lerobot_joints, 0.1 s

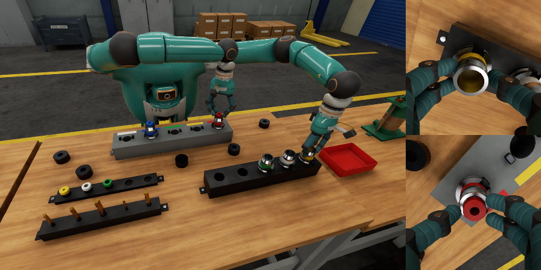R joints 138 12 -81 78 -66 85 46, 352 190 128, -2 0 -100, -67 -74 2, 25, tips 0 -21 146, 12 21 147, -12 21 147. L joints 119 75 -97 61 -71 88 -60, 601 427 102, 0 0 -100, 35 -94 0, 30, tips 0 23 146, 12 -25 147, -12 -24 147. Torso joints 408. Base. Camera 969 -61 549, -74 22 -63, 26 96 3
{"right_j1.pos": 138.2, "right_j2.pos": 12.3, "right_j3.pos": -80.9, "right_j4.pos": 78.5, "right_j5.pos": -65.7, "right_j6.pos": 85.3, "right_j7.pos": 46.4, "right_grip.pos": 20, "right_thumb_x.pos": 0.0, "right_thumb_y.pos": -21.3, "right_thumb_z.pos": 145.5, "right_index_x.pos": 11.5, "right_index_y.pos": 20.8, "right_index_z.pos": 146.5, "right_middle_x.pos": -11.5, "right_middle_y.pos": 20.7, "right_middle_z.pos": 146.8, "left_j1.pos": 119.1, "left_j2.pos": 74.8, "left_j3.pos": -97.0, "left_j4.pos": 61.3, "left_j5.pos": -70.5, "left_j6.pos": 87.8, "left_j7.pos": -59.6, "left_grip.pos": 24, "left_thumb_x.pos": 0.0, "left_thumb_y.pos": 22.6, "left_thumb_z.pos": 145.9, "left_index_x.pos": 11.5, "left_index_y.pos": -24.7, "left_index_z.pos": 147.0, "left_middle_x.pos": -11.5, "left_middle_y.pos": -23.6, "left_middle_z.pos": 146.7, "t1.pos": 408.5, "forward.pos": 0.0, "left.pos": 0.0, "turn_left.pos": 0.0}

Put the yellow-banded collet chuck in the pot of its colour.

{"right_j1.pos": 139.0, "right_j2.pos": 12.7, "right_j3.pos": -80.2, "right_j4.pos": 78.0, "right_j5.pos": -65.0, "right_j6.pos": 86.4, "right_j7.pos": 46.0, "right_grip.pos": 22, "right_thumb_x.pos": 0.0, "right_thumb_y.pos": -22.6, "right_thumb_z.pos": 145.5, "right_index_x.pos": 11.5, "right_index_y.pos": 21.4, "right_index_z.pos": 146.5, "right_middle_x.pos": -11.5, "right_middle_y.pos": 22.2, "right_middle_z.pos": 146.9, "left_j1.pos": 119.1, "left_j2.pos": 74.9, "left_j3.pos": -97.0, "left_j4.pos": 61.4, "left_j5.pos": -70.5, "left_j6.pos": 87.8, "left_j7.pos": -59.6, "left_grip.pos": 9, "left_thumb_x.pos": 0.0, "left_thumb_y.pos": -3.7, "left_thumb_z.pos": 133.5, "left_index_x.pos": 11.5, "left_index_y.pos": -4.4, "left_index_z.pos": 139.4, "left_middle_x.pos": -11.5, "left_middle_y.pos": -3.4, "left_middle_z.pos": 139.3, "t1.pos": 408.5, "forward.pos": -0.1, "left.pos": 0.1, "turn_left.pos": 0.0}
